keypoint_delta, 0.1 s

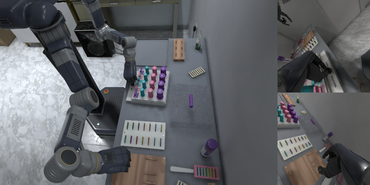R -144 634 139, 0 100 0, 95 0 31, 17, tips 15 24 124, 15 69 126, 6 44 74, -10 40 66, -21 39 60. L -148 823 649, 11 99 -2, 20 0 98, 0, tips 15 -35 124, 16 -54 126, 7 -43 74, -10 -40 66, -21 -39 59. Base. Camera 881, -10 82 56, 99 12 0

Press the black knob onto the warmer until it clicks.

R500500500504500501495500499t500500500i500500500m500500499r500500500l500500500 Lt500496500i500503499m500500499r500499500l500499500 B500500500
